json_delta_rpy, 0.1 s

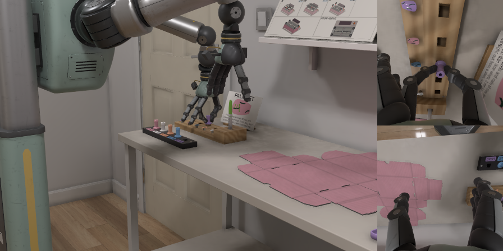R 463 -225 208, 0 0 -100, -1 100 0, 126, tips 0 -75 145, 23 74 147, 0 74 147, -23 74 147. L 629 109 48, 0 0 -100, 100 -2 0, 8, tips 0 15 144, 23 -97 134, 0 -11 146, -23 -92 137. Base. Camera -445 -1340 448, 55 80 -23, 83 -56 -1

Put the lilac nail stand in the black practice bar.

{"left": {"position": {"x": -1.0, "y": -0.8, "z": 10.6}, "grip": 0.00, "thumb": {"thumb_x": 0.0, "thumb_y": 1.9, "thumb_z": 1.0}, "index": {"index_x": 0.0, "index_y": 1.9, "index_z": 1.3}, "middle": {"middle_x": 0.0, "middle_y": -3.0, "middle_z": 1.5}, "ring": {"ring_x": 0.0, "ring_y": 2.8, "ring_z": 1.5}}}
